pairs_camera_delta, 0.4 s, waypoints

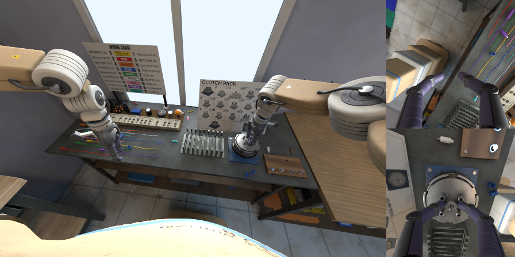R 282 57 652, 0 65 76, -11 76 -64, 22, tips 0 -18 146, 0 20 146. L -279 96 489, -2 73 68, -38 -64 67, 27, tips 0 22 146, 0 -22 147. Base. Head 8 49. Camera 1436, 0 -65 -76

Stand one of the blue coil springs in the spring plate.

R: position x=+0 y=-2 z=-2 grip=+6 thumb thumb_x=+0 thumb_y=-4 thumb_z=+0 index index_x=+0 index_y=+3 index_z=+0 | L: rotation rx=+0.0 ry=-0.1 rz=+0.0 grip=+1 thumb thumb_x=+0 thumb_y=+0 thumb_z=+0 index index_x=+0 index_y=+0 index_z=+0
